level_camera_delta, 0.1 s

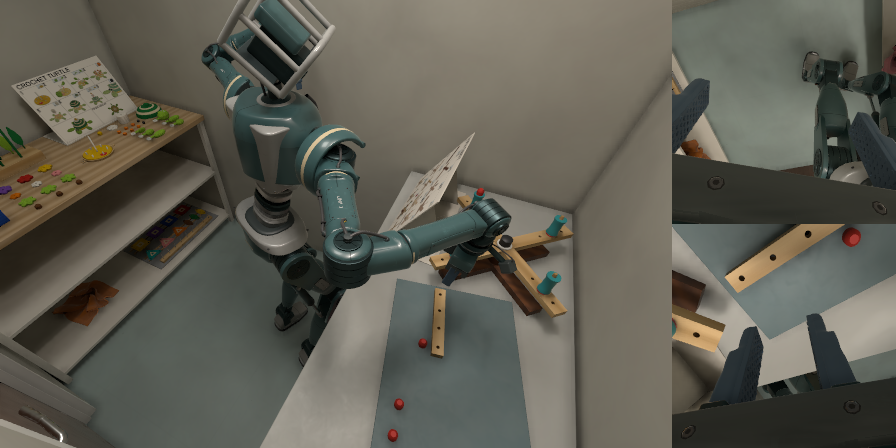R 279 663 479, -11 99 6, -55 -1 -83, 36. L -178 515 1283, 0 100 1, 60 0 -80, 110. Base. Camera 865, 0 71 70, 100 0 0

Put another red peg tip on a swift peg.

R472511445502497503500 L500499500 B500500500
